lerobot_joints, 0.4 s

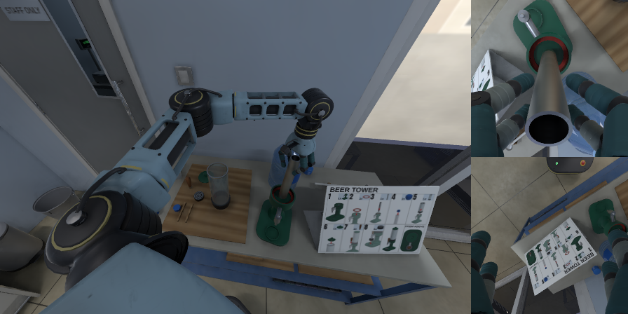R joints -13 147 51 88 -32 108 132, 364 -192 653, 0 0 -100, 0 100 0, 112, tips 19 -66 131, 19 66 131, -19 66 131, -19 -66 131. L joints 100 34 -96 83 -82 91 126, 535 159 352, 0 0 -100, 21 98 0, 30, tips 19 23 131, 19 -23 131, -19 -23 131, -19 23 131. Torso joints 819. Base. Head 41 42. Camera 116 55 745, 55 49 -68, 66 -75 0
{"right_j1.pos": -12.5, "right_j2.pos": 146.7, "right_j3.pos": 51.0, "right_j4.pos": 88.2, "right_j5.pos": -32.0, "right_j6.pos": 107.7, "right_j7.pos": 131.6, "right_grip.pos": 100, "right_thumb_x.pos": 18.6, "right_thumb_y.pos": -65.8, "right_thumb_z.pos": 131.2, "right_index_x.pos": 18.6, "right_index_y.pos": 65.7, "right_index_z.pos": 131.2, "right_middle_x.pos": -18.6, "right_middle_y.pos": 65.7, "right_middle_z.pos": 131.2, "right_ring_x.pos": -18.6, "right_ring_y.pos": -65.7, "right_ring_z.pos": 131.2, "left_j1.pos": 100.1, "left_j2.pos": 34.1, "left_j3.pos": -96.1, "left_j4.pos": 83.0, "left_j5.pos": -82.0, "left_j6.pos": 90.7, "left_j7.pos": 126.4, "left_grip.pos": 27, "left_thumb_x.pos": 18.6, "left_thumb_y.pos": 23.4, "left_thumb_z.pos": 131.3, "left_index_x.pos": 18.6, "left_index_y.pos": -22.6, "left_index_z.pos": 131.3, "left_middle_x.pos": -18.6, "left_middle_y.pos": -23.1, "left_middle_z.pos": 131.4, "left_ring_x.pos": -18.6, "left_ring_y.pos": 23.2, "left_ring_z.pos": 131.0, "t1.pos": 819.0, "forward.pos": 0.0, "left.pos": 0.0, "turn_left.pos": 0.0, "pan.pos": 41.4, "tilt.pos": 42.4}

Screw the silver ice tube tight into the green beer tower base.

{"right_j1.pos": -12.5, "right_j2.pos": 146.5, "right_j3.pos": 50.9, "right_j4.pos": 88.8, "right_j5.pos": -32.1, "right_j6.pos": 107.3, "right_j7.pos": 131.8, "right_grip.pos": 100, "right_thumb_x.pos": 18.6, "right_thumb_y.pos": -65.8, "right_thumb_z.pos": 131.2, "right_index_x.pos": 18.6, "right_index_y.pos": 65.7, "right_index_z.pos": 131.2, "right_middle_x.pos": -18.6, "right_middle_y.pos": 65.7, "right_middle_z.pos": 131.2, "right_ring_x.pos": -18.6, "right_ring_y.pos": -65.7, "right_ring_z.pos": 131.2, "left_j1.pos": 101.3, "left_j2.pos": 33.8, "left_j3.pos": -98.5, "left_j4.pos": 82.7, "left_j5.pos": -80.6, "left_j6.pos": 89.3, "left_j7.pos": 164.4, "left_grip.pos": 13, "left_thumb_x.pos": 18.6, "left_thumb_y.pos": 19.5, "left_thumb_z.pos": 130.8, "left_index_x.pos": 18.6, "left_index_y.pos": -17.2, "left_index_z.pos": 130.5, "left_middle_x.pos": -18.6, "left_middle_y.pos": -17.2, "left_middle_z.pos": 130.5, "left_ring_x.pos": -18.6, "left_ring_y.pos": 18.1, "left_ring_z.pos": 130.6, "t1.pos": 821.7, "forward.pos": -0.1, "left.pos": 0.1, "turn_left.pos": 0.0, "pan.pos": 41.3, "tilt.pos": 42.4}
